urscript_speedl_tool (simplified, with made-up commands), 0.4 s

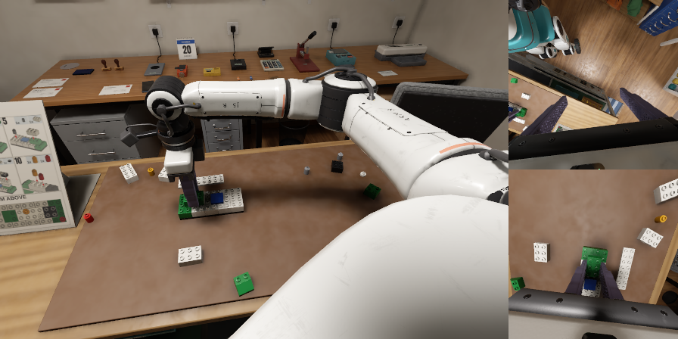R -150 453 389, 0 100 1, -15 -1 99, 30. L -454 96 -147, 0 100 0, -73 0 -68, 128. Base. Head -43 43. Camera 1371, 0 68 73, 100 0 0

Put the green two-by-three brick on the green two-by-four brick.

right: speedl(in_tool([0.009, 0.002, 0.000, 0.00, 0.00, 0.00]), a=5)
right: rq_move(255)
left: speedl(in_tool([0.000, 0.000, 0.000, 0.00, 0.00, 0.00]), a=5)
left: rq_move(0)
set_base([0.000, 0.000, 0.000])
set_head([0.00, 0.00])
